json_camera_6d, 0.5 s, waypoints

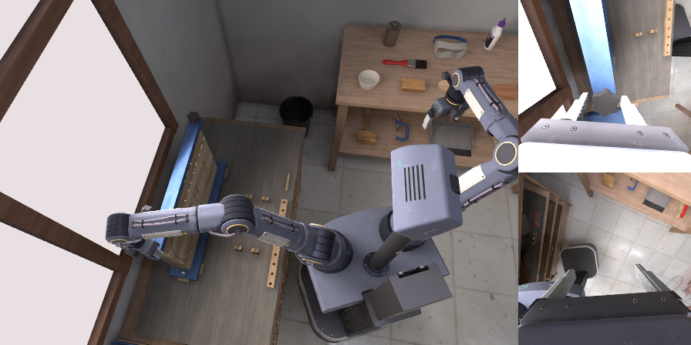R 659 -188 1281, 9 45 89, 96 -27 4, 110. L -352 250 1147, 9 45 89, 89 36 -27, 60. Base. Camera 1517, -9 -45 -89
{"right": {"position": [0.659, -0.188, 1.281], "rotation": [-0.258, -0.851, 0.457, 0.962, -0.271, 0.037], "gripper": 0.110}, "left": {"position": [-0.352, 0.250, 1.147], "rotation": [0.445, -0.817, 0.366, 0.891, 0.362, -0.275], "gripper": 0.060}, "base": [0.000, 0.000, 0.000]}

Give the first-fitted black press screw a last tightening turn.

{"right": {"position": [0.659, -0.188, 1.281], "rotation": [-0.258, -0.852, 0.456, 0.962, -0.271, 0.037], "gripper": 0.110}, "left": {"position": [-0.351, 0.251, 1.146], "rotation": [0.099, -0.892, 0.440, 0.991, 0.047, -0.129], "gripper": 0.060}, "base": [-0.001, 0.000, 0.000]}
